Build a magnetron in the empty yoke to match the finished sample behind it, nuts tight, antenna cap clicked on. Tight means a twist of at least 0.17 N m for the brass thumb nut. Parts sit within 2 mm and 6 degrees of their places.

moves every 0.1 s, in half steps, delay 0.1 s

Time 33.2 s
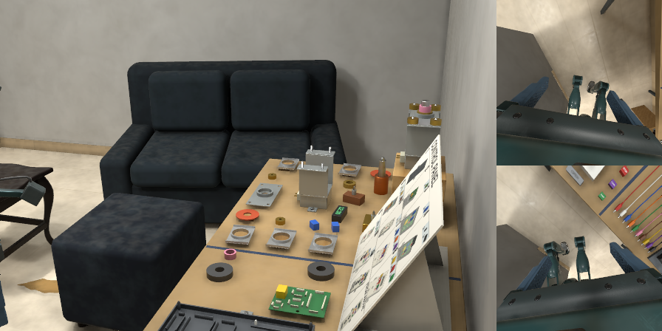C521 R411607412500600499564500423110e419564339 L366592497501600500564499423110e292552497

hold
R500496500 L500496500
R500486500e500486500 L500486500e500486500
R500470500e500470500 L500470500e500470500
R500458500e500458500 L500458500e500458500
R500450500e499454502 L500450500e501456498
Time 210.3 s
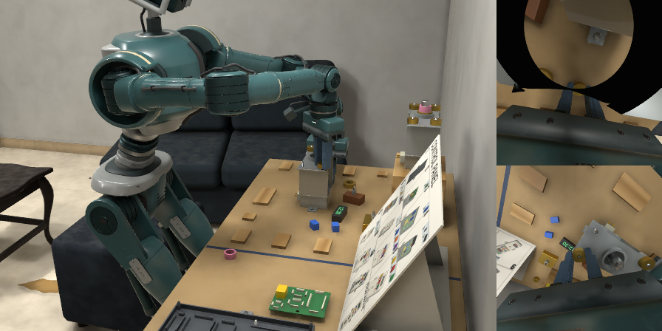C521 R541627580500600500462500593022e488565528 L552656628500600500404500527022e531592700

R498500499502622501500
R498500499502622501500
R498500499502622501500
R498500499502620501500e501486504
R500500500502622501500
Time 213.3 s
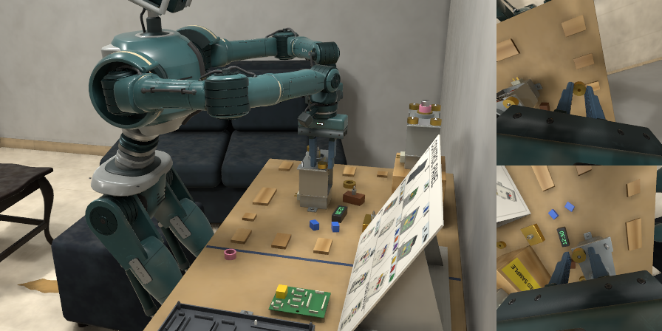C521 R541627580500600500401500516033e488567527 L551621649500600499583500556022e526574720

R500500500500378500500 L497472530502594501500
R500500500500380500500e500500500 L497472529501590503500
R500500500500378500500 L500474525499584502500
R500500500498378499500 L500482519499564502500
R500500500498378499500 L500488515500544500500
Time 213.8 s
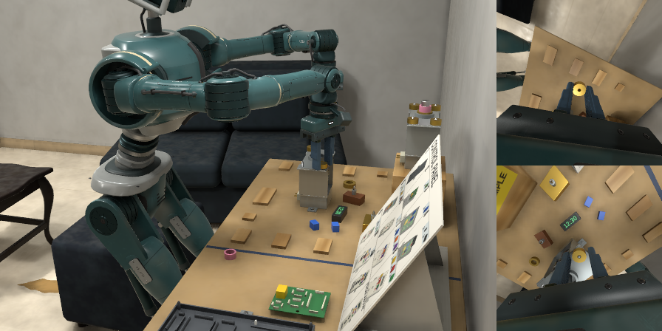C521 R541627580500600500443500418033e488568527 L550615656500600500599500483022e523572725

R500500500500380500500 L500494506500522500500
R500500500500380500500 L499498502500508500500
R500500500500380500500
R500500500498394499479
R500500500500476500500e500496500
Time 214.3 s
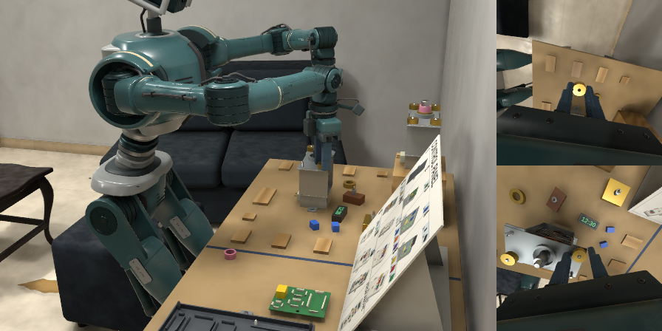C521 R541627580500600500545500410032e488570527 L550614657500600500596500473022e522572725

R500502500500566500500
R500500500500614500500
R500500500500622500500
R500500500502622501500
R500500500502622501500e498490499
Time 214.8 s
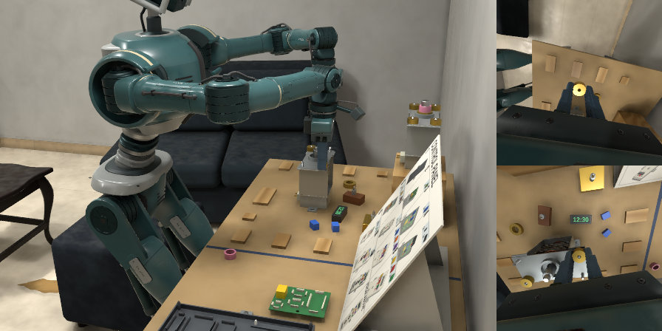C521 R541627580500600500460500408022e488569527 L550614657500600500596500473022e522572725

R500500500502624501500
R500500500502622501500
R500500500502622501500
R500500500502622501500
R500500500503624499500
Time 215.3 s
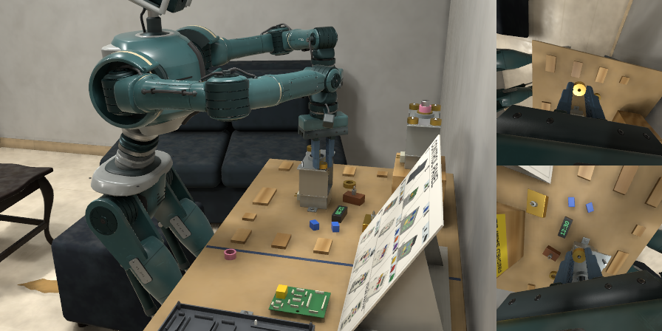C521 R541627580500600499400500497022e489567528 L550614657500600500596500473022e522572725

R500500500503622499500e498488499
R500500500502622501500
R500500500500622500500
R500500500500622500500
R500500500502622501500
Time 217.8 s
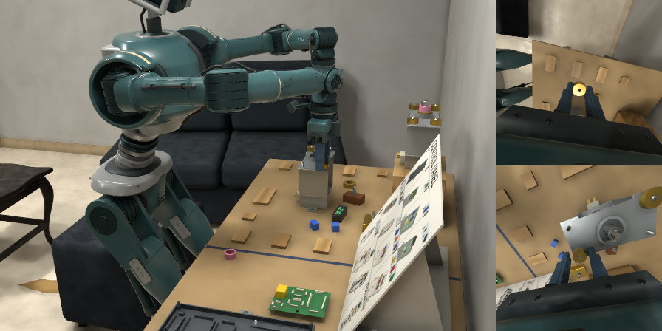C521 R541627580500600500516500599033e488564528 L550614657500600500596500473022e522572725

R498500499500378500500
R501500498500378500500
R500500500498378499500
R499500502498378499500
R499500502500378500500e500500500
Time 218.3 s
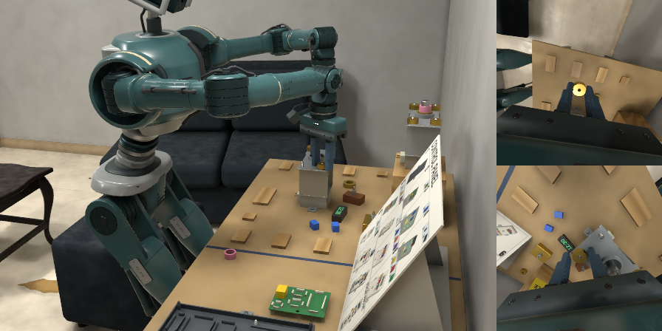C521 R541627580500600499425500566033e488566528 L550614657500600500596500473022e522572725

R500500500500378500500
R501500498500378500500
R500502500500378500500
R502500501500378500500
R500498500498378499500
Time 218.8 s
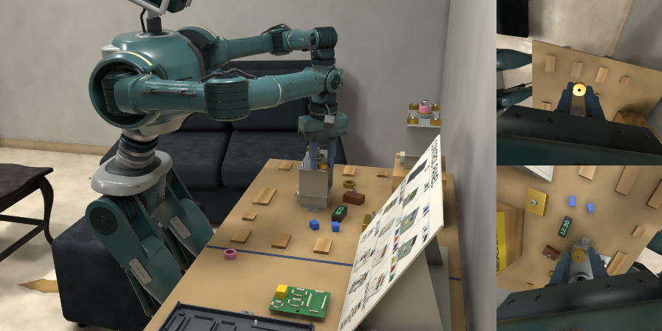C521 R541627580500600500413500451033e488568527 L550614657500600500596500473022e522572725

R500500500498380499500
R500500500500378500500e500500500
R500500500500378500500
R500500500501378498500
R500502500500378500500
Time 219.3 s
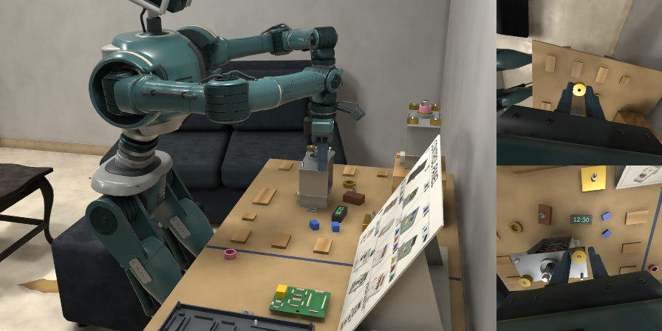C521 R541627580500600501506501400033e488569527 L550614657500600500596500473022e522572725

R500500500498386499500
R500500500498428499500
hold
R500500500
hold
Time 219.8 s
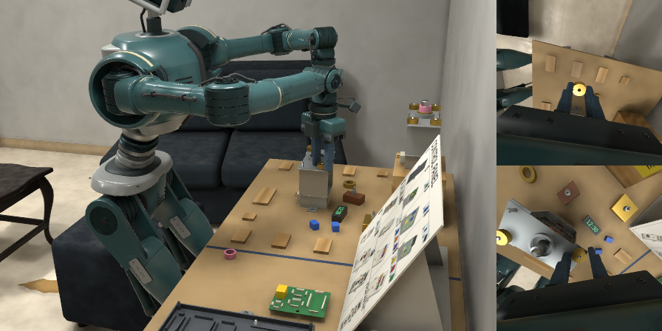C521 R541627580500600500557500418033e488570527 L550614657500600500596500473022e522572725

R500500500500508500479
R500500500500550500500
R500500500502594501500e500494500
R500500500502616501500
R500500500500620500500
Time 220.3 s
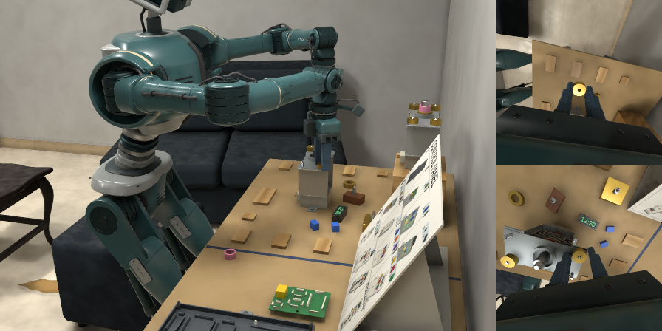C521 R541627580500600500504500400025e488569527 L550614657500600500596500473022e522572725

R500500500500622500500
R500500500502622501500e501492503
R500500500502622501500
R500500500502622501500
R500500500502622501500
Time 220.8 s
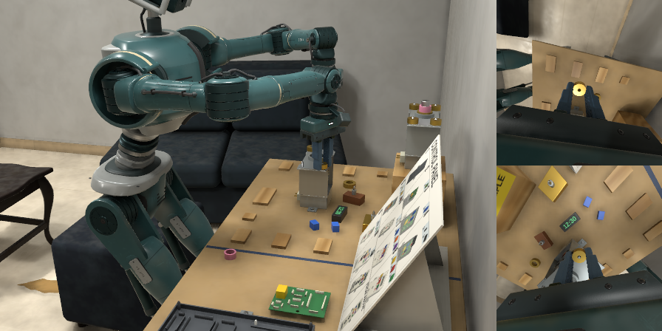C521 R541627580500600500412500453024e488568527 L550614657500600500596500473022e522572725

R500500500502622501500
R500500500500622500500
R500500500500622500500e499488502
R500500500500620500500
R500500500502622501500
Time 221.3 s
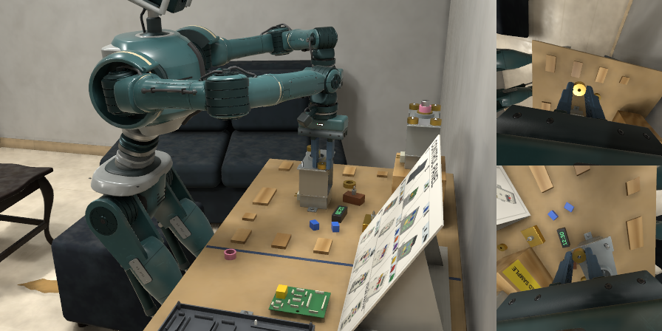C521 R541627580500600499419500559024e488566528 L550614657500600500596500473022e522572725

R500500500502622501500
R500500500502622501500
R500500500500620500500
R500500500502622501500
R500500500502622501500e499486502
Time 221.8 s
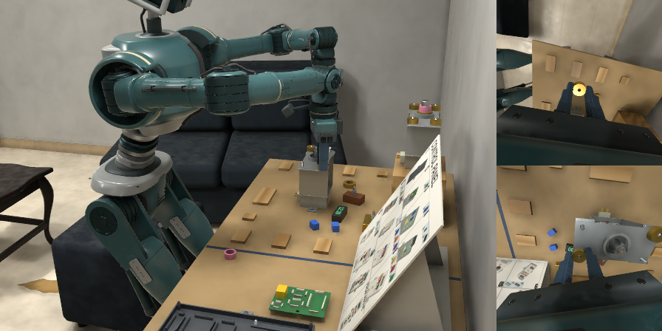C521 R541627580500600500518501598024e488565528 L550614657500600500596500473022e522572725

R500500500502622501500
R500500500502622501500
R500500500502622501500
R500500500502622501500
R500500500500622500500
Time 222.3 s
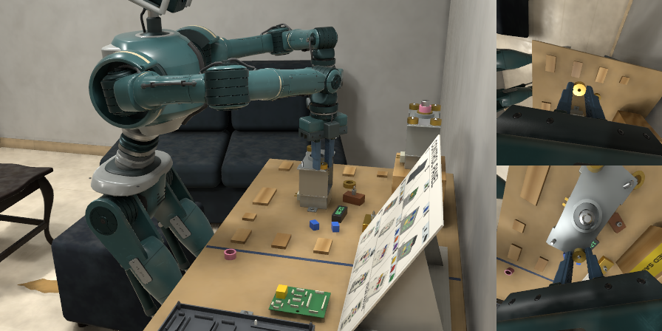C521 R541627580499600500596501527024e488562528 L550614657500600500596500473022e522572725

R500500500500620500500
R500500500500606500510
R500500500500522500509
R500500500501432498500e499500497
R500502500500386500500
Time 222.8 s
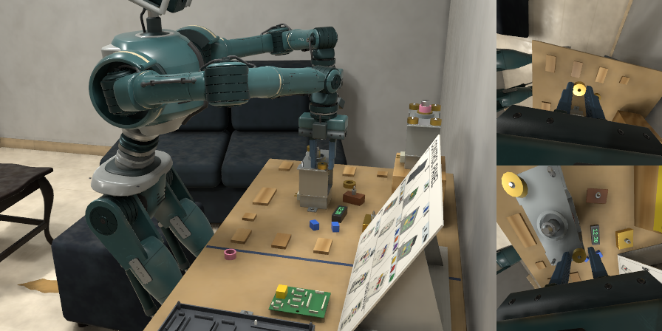C521 R541627580500600500597500476033e488561529 L550614657500600500596500473022e522572725

R500500500500378500500
R500500500500378500500
R500500500498378499500
R500500500498378499500
R500500500500378500500
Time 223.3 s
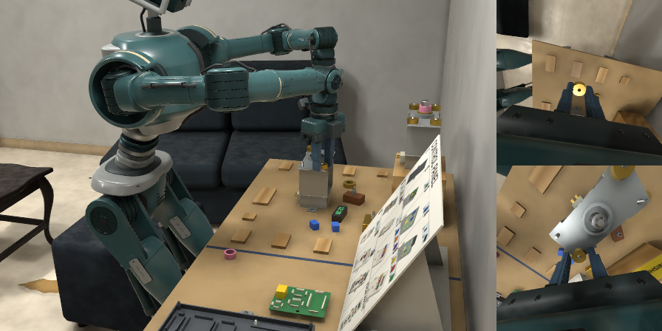C521 R541627580499600500556501583033e489564528 L550614657500600500596500473022e522572725

R501502498500378500500
R500500500501378498500e499504497
R500500500501376498500
R500500500498378499500
R500500500498378499500
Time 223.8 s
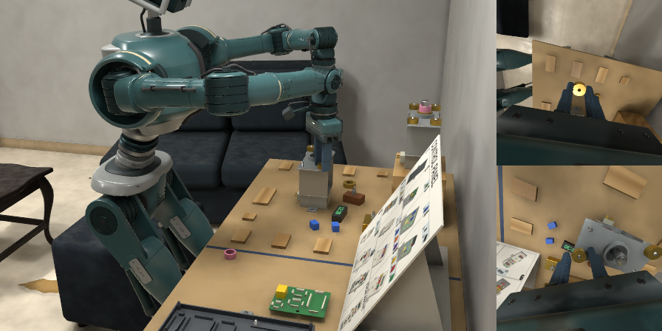C521 R541627580500600500449500586033e488566528 L550614657500600500596500473022e522572725

R500500500500380500500
R500500500500378500500
R500500500498378499500e500500500
R500500500498378499500
R500500500500378500500
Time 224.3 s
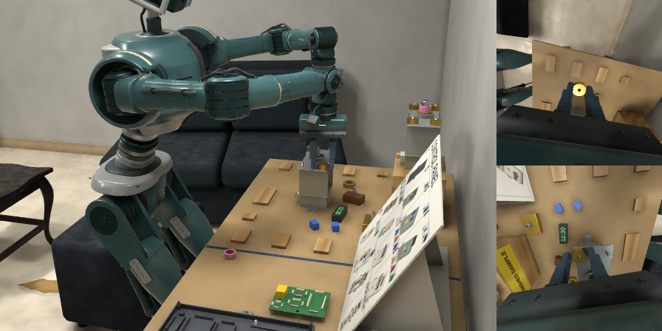C521 R541627580500600499400500492033e488567527 L550614657500600500596500473022e522572725

R500500500500378500500
R500500500500378500500
R498500499498378499500
R500500500498378499500
R500500500500378500500e500500500
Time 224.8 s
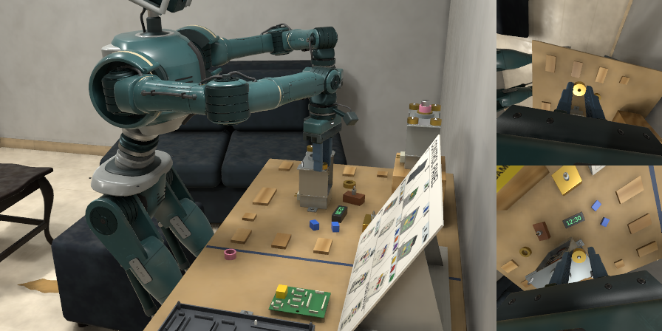C521 R541627580500600500464500407033e488569527 L550614657500600500596500473022e522572725

R500500500500378500500
R500500500500380500500
R499500502498394499467
R500500500500474500500
R500500500500560500500
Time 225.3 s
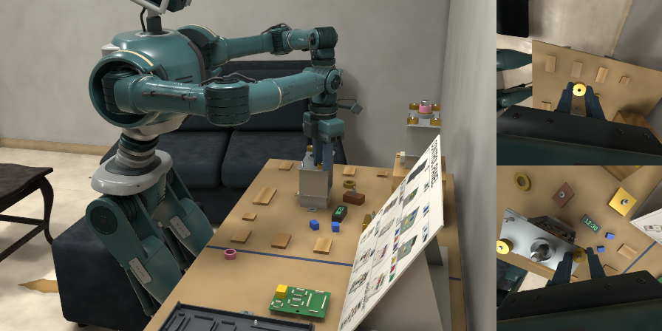C521 R541627580500600500545500411025e488570527 L550614657500600500596500473022e522572725

R500502500500604500500
R500502500500612500500e498490499
R500502500502614501500
R500502500502614501500
R500502500502614501500
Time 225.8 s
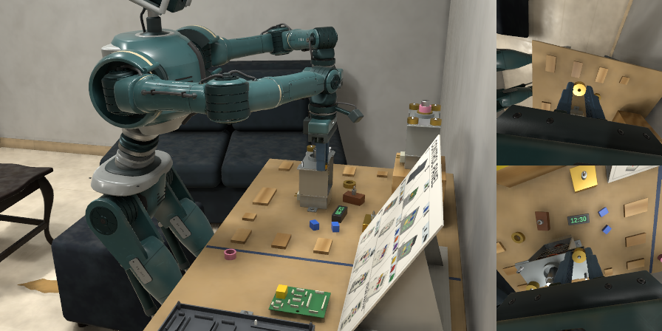C521 R541627580500600500458500409024e488568527 L550614657500600500596500473022e522572725

R500502500502614501500
R500502500502612501500
R500502500502612501500
R500502500503614499500e498488499
R500502500503614499500
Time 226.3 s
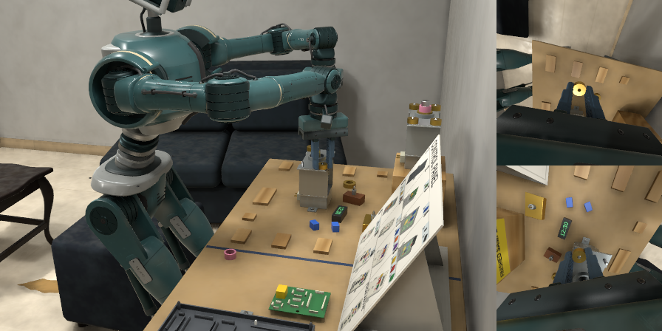C521 R541627580500600499401500490024e489568527 L550614657500600500596500473022e522572725

R500502500502614501500
R500502500500614500500
R500502500500614500500
R500502500500612500500
R500502500502612501500
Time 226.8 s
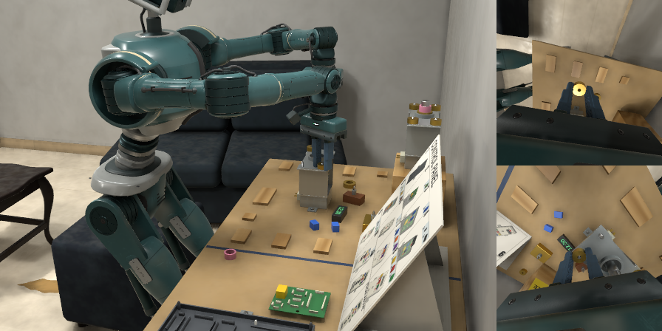C521 R541627580500600499450500586024e488566528 L550614657500600500596500473022e522572725

R500502500502612501500
R500502500502614501500
R500502500502614501500e499488502
R500502500502614501500
R500502500502614501500
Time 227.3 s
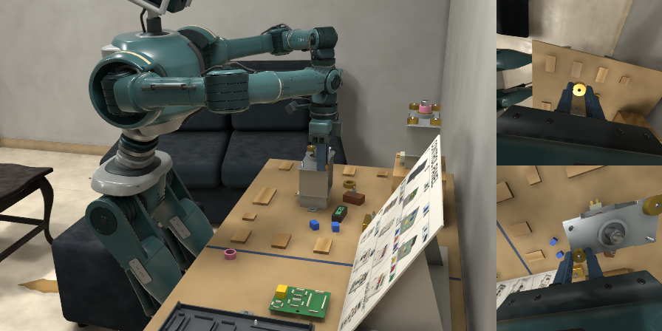C521 R541627580500600499549501587024e488563528 L550614657500600500596500473022e522572725

R500502500502614501500
R500502500502612501500
R500502500502614501500
R500502500500606500500
R500502500500568500500
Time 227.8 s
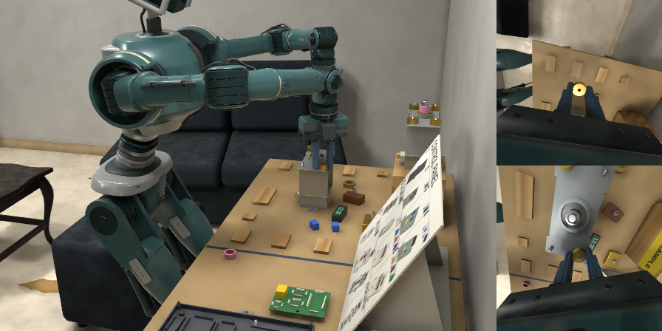C521 R541627580499600500600501504024e488562529 L550614657500600500596500473022e522572725

hold
hold
hold
R500502500501454498510
R500502500500408500509
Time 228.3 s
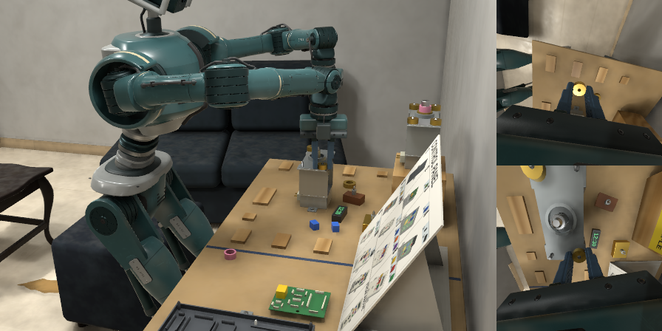C521 R541627580500600500600500504026e488562528 L550614657500600500596500473022e522572725

R500502500500386500500
R501502498500384500500e499504497
R501502496499386497500
R501502496499386497500
R501502498500386500500
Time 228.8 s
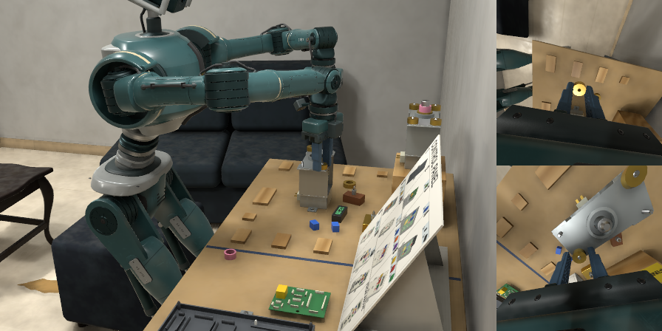C521 R541627580500600500546500589033e488564528 L550614657500600500596500473022e522572725

R500502500500386500500
R499502502500384500500
R497502501498392499500
R498502499498432499500
R498502499500474500500
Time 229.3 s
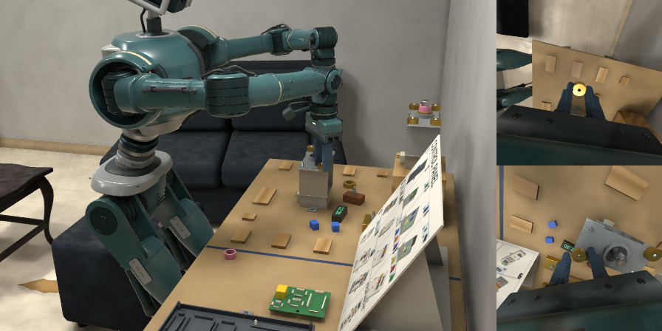C521 R541627580500600500458500591033e488566528 L550614657500600500596500473022e522572725

hold
hold
R501502498500548500467e501492503
R501502498500594500500
R502502501500614500500
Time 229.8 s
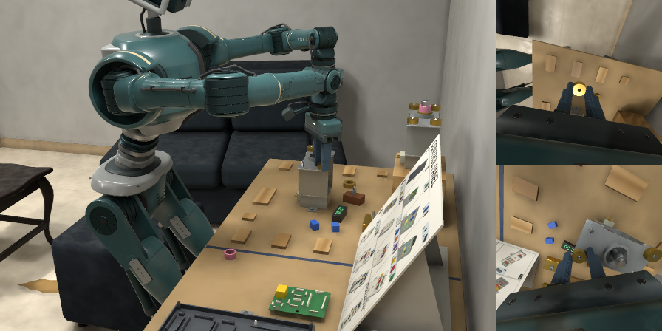C521 R541627580500600500488500599024e488565528 L550614657500600500596500473022e522572725

R502502501500614500500
R502502501500616500500
R503502499502614501500
R500500500500462500500
hold
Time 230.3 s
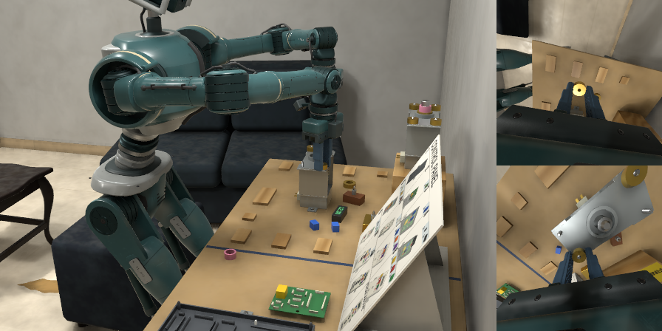C521 R541627580500600500555500584025e488565528 L550614657500600500596500473022e522572725

hold
hold
hold
R500500500500520500500
R500500500500538500500
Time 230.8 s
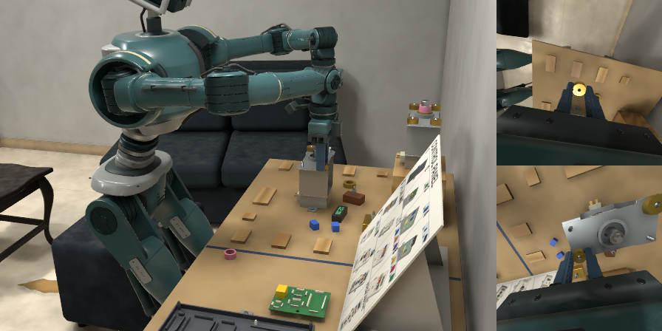C521 R541627580500600499532501595023e488565528 L550614657500600500596500473022e522572725

R500500500500550500500
R500500500500548500500
R500500500500532500500
hold
hold
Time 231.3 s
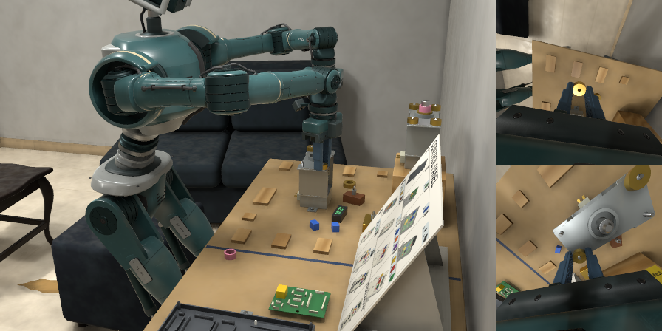C521 R541627580500600499562501579024e488565528 L550614657500600500596500473022e522572725

R501500498500520500500
R501500498500540500500
R501500498500548500500
R500500500500546500500e499490502
R500500500500528500500
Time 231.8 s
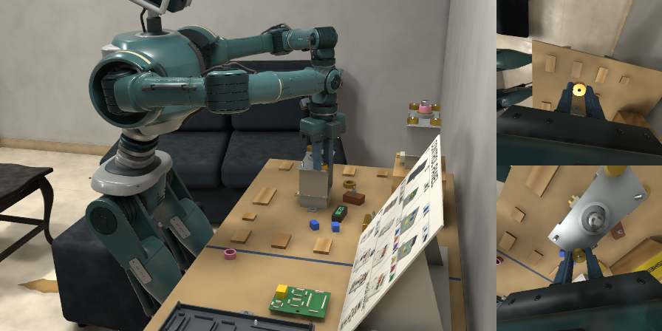C521 R541627580500600500583501556023e488564528 L550614657500600500596500473022e522572725

R498500499500510500500
hold
hold
R500500500500502500513
hold
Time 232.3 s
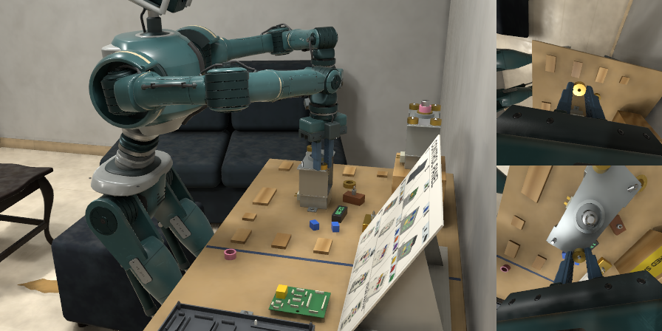C521 R541627580500600500585501553022e488563528 L550614657500600500596500473022e522572725

hold
hold
R499496502 L501500498
R499478502 L500500481
R499458497500496500500 L500502460
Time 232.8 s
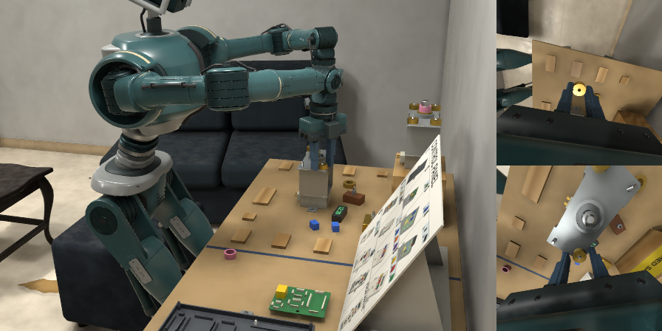C521 R541626580500600499585501552035e488562528 L550614655500600500596500473022e523572724

R492448485500482500500 L501502431
R484450472500464500503 L502504408
R475462452502440501500 L503504392
R465478437500420500504 L501504389
R460490429500410500500 L501506396
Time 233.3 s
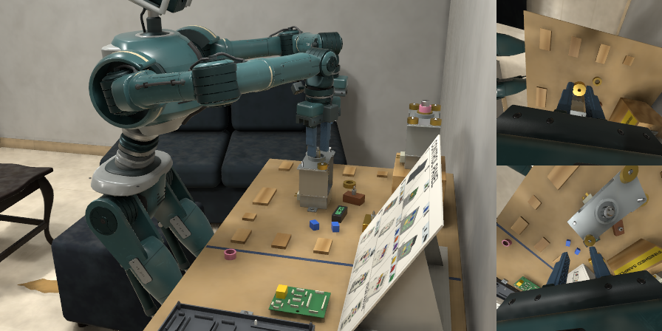C521 R536615571500600500557500582041e481559520 L551615631499600500596501473022e532572703

R458496426500404500500 L501508402
R460500427500404500500 L502510413
R460500427500404500504e440506456 L501514425
R459502424498404499500 L501520450
R460500427498406499503 L500522473
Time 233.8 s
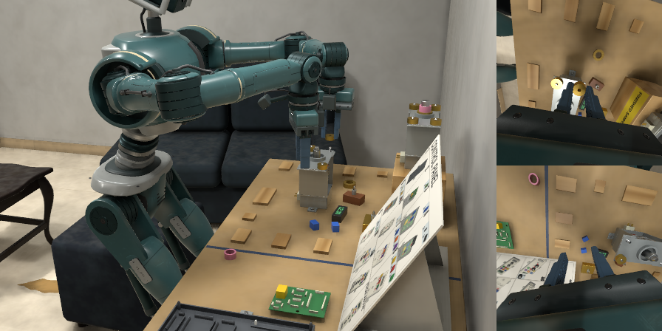C521 R525614551500600500473500596045e464562507 L551619610500600500596501473022e534573683

R460498427497404501500 L501514490
R460498427499404502500
R461500431500410500500
R465500439500420500500
R475500452498438499500
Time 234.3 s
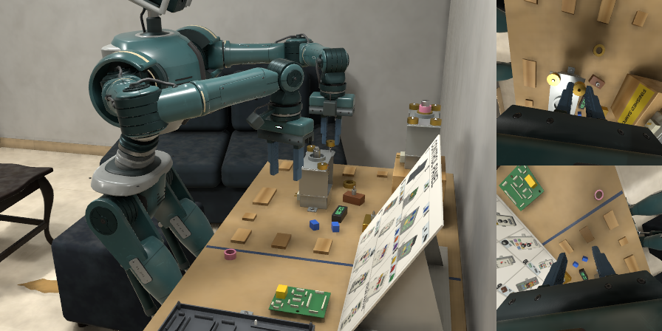C521 R515614534500600500414500551048e451566500 L551620609500600500596500473022e534574682

R484500470498460499503
R492500487499480502500
R497500495
hold
hold
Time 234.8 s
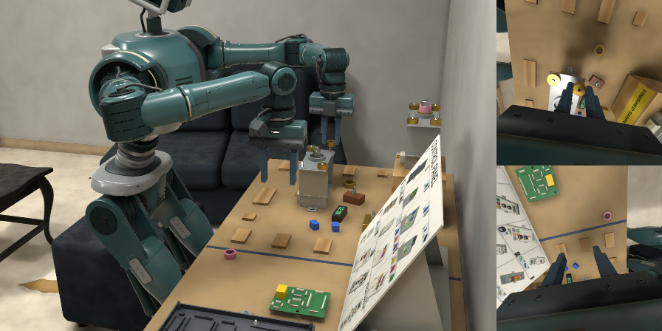C521 R512614528499600500404499527051e445567498 L551620609500600500596500473022e534574682

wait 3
L498502499
L498504499
L500508500
L500510500
L500510500
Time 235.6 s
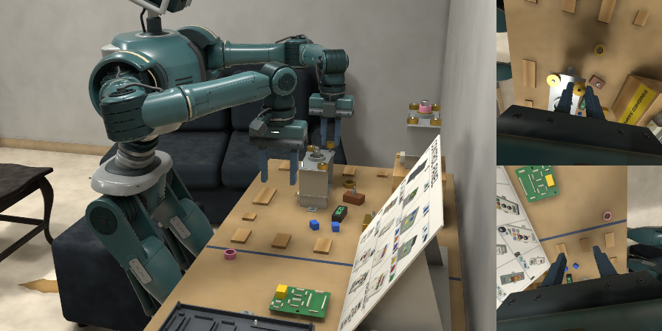C521 R512614528499600500404499528051e445567498 L551622609500600500596500473022e534574682

L500510500
L500510500
L500510500
L499510502
L500500500
